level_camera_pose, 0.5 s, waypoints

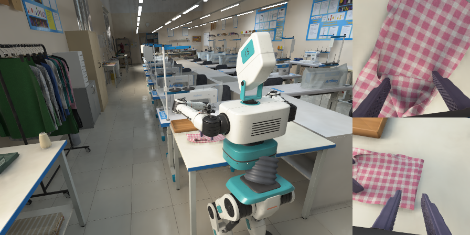R 392 657 1342, -12 83 55, 98 0 21, 43. L 209 727 1368, 3 100 -3, 72 -4 -69, 90. Base. Camera 743, -2 37 93, 100 5 0
R598664585488583555598500521043 L552682592503600497572496431090 B500500500

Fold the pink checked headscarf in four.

L554682591503600497572495431080
